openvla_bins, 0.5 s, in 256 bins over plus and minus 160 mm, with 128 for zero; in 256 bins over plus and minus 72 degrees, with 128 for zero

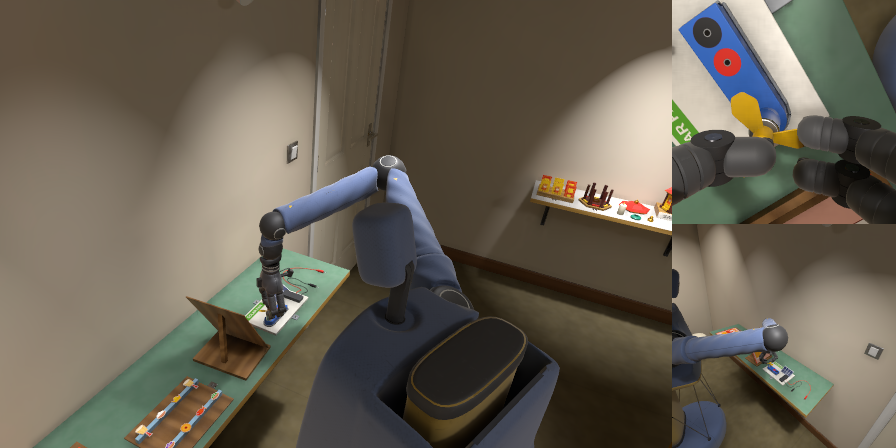R -231 309 1656, -7 87 48, 49 45 -75, 11, tips 0 -17 154, 15 18 160, -15 17 160. Base. Camera 1950, 7 -87 -49

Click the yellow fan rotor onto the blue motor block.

131 105 122 128 127 127 51 128 119 132 128 132 128 128 132 128 128 128 128
